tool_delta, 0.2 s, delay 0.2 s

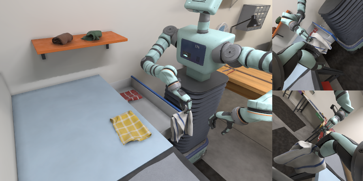R 261 511 632, 14 97 -20, 55 -24 -80, 0, tips 13 35 103, 17 47 104, 4 47 104. L 363 492 492, -1 100 0, 57 0 -82, 29, tips 13 -18 104, 18 -60 105, 3 -60 105. Base. Camera 1414, 2 53 85, 100 -3 0

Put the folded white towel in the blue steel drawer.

R501457508494500500499t502512495i500492497m500496498 L500500500500500500501t500500500i500500500m500500500 B500500500
